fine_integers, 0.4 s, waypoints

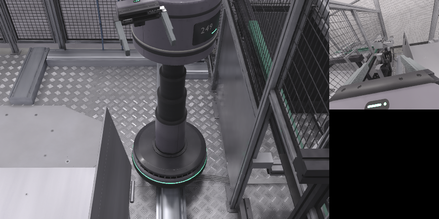R 256 -377 383, 85 -44 -29, -48 -88 -5, 110. Camera 779 -869 898, -47 50 -73, 72 70 1
25570,-37741,38318,22599,-6235,16908,11000

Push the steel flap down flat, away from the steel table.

23388,-49060,30519,24542,-10253,13106,5043
